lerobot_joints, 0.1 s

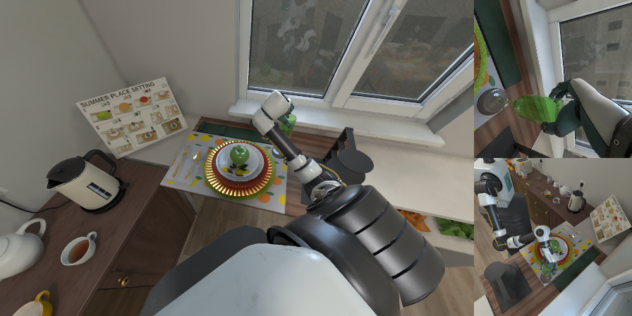R joints 11 39 108 -9 -98 10, 402 -540 222, -29 -56 -77, 89 -45 0, 51, tips 15 12 125, 24 78 125, 7 77 126, -10 42 56, -22 42 51. Torso joints 451. Base. Camera 54 -47 681, 51 -33 -79, -54 -84 0
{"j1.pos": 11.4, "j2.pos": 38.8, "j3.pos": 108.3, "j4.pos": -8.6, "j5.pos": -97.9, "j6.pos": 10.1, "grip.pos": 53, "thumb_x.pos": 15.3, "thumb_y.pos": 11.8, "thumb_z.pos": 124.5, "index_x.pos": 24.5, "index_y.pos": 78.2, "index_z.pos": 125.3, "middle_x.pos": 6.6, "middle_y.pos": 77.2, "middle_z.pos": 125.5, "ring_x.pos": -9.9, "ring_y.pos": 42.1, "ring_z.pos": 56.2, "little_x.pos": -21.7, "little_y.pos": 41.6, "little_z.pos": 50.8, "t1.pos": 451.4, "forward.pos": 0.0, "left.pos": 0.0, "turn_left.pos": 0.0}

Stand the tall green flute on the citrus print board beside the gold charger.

{"j1.pos": 9.4, "j2.pos": 40.1, "j3.pos": 109.5, "j4.pos": -7.5, "j5.pos": -97.8, "j6.pos": 11.7, "grip.pos": 37, "thumb_x.pos": 15.3, "thumb_y.pos": 25.8, "thumb_z.pos": 123.3, "index_x.pos": 23.6, "index_y.pos": 70.9, "index_z.pos": 124.5, "middle_x.pos": 6.2, "middle_y.pos": 69.8, "middle_z.pos": 123.3, "ring_x.pos": -10.4, "ring_y.pos": 41.7, "ring_z.pos": 56.8, "little_x.pos": -21.0, "little_y.pos": 40.7, "little_z.pos": 51.5, "t1.pos": 451.4, "forward.pos": -0.1, "left.pos": 0.0, "turn_left.pos": 0.0}
